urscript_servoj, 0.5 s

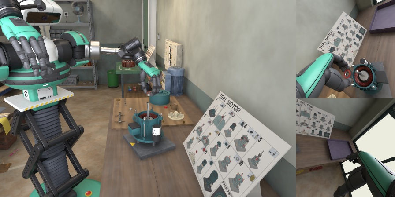R joints 109 60 -69 113 -99 96 -129, 461 -213 424, 0 0 -100, 100 0 0, 96, tips 15 -12 123, 21 106 124, 4 106 125, -13 107 122, -28 104 102. L joints 82 57 -69 109 59 -79 53, 542 214 255, 0 -1 -100, -100 -5 0, 24, tips 14 -26 124, 23 -65 125, 6 -65 125, -10 -43 56, -22 -42 51. Torso joints 304. Base. Camera 1041 -469 539, -56 75 -35, 80 60 0
servoj([1.9028, 1.0536, -1.2119, 1.9783, -1.7309, 1.6681, -2.2572]) # right
rq_move(0) # right
set_thumb([0.015, -0.012, 0.123]) # right
set_index([0.021, 0.106, 0.124]) # right
set_middle([0.004, 0.106, 0.125]) # right
set_ring([-0.013, 0.107, 0.122]) # right
set_little([-0.028, 0.104, 0.102]) # right
servoj([1.4288, 1.0020, -1.1965, 1.9013, 1.0240, -1.3851, 0.9171]) # left
rq_move(192) # left
set_thumb([0.014, -0.026, 0.124]) # left
set_index([0.023, -0.065, 0.125]) # left
set_middle([0.006, -0.065, 0.125]) # left
set_ring([-0.010, -0.043, 0.056]) # left
set_little([-0.022, -0.042, 0.051]) # left
set_torso([0.304])
set_base([0.000, 0.000, 0.0000])

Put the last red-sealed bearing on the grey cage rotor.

servoj([1.9024, 1.0545, -1.2115, 1.9779, -1.7301, 1.6672, -2.2580]) # right
servoj([1.4046, 0.9569, -1.2084, 1.8768, 1.0060, -1.3409, 0.8861]) # left
rq_move(231) # left
set_thumb([0.016, -0.046, 0.118]) # left
set_index([0.022, -0.055, 0.122]) # left
set_middle([0.006, -0.056, 0.121]) # left
set_little([-0.021, -0.041, 0.051]) # left
set_base([0.000, 0.000, 0.0002])
